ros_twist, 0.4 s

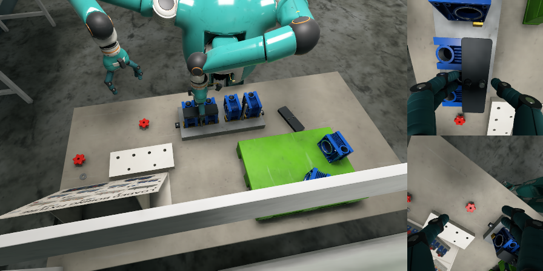R 308 -379 222, 0 0 -100, -77 64 0, 95, tips 0 -57 145, 12 56 147, -12 56 147. L 364 -90 134, 0 0 -100, 98 20 0, 58, tips 0 37 145, 12 -36 146, -12 -39 146. Base. Camera 882 -48 822, -50 -3 -87, -4 100 -1

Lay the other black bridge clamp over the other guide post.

right_twist: {linear: {x: 0.000, y: 0.000, z: 0.000}, angular: {x: 0.00, y: 0.00, z: 0.00}}
right_gripper: {position: 0.096}
right_thumb: {thumb_x: 0.000, thumb_y: 0.000, thumb_z: 0.000}
right_index: {index_x: 0.000, index_y: 0.000, index_z: 0.000}
right_middle: {middle_x: 0.000, middle_y: 0.000, middle_z: 0.000}
left_twist: {linear: {x: -0.002, y: 0.029, z: 0.156}, angular: {x: 0.00, y: 0.00, z: -0.28}}
left_gripper: {position: 0.061}
left_thumb: {thumb_x: 0.000, thumb_y: 0.000, thumb_z: 0.000}
left_index: {index_x: 0.000, index_y: 0.000, index_z: 0.000}
left_middle: {middle_x: 0.000, middle_y: 0.008, middle_z: 0.000}
cmd_vel: {linear: {x: 0.000, y: 0.000}, angular: {z: 0.000}}
